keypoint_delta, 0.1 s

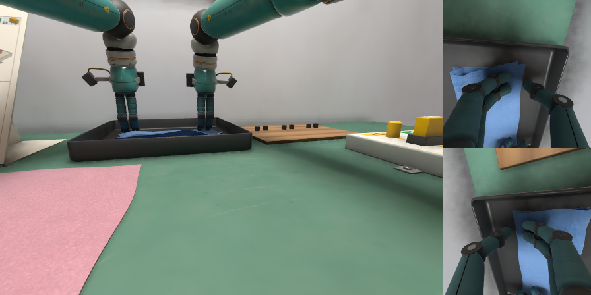R -53 78 584, -8 97 24, 21 25 -95, 18, tips 0 -18 146, 12 18 147, -12 17 147. L -228 77 528, -6 97 25, -26 -25 93, 19, tips 0 18 145, 12 -18 147, -12 -17 147. Base. Head -14 14. Camera 104, 0 25 97, 100 0 0

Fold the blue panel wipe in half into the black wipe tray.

R501501501501499504502501495t500500500i500501501m500500499 L500501506502501497497499505t500500500i500502500m500500500 B500500500
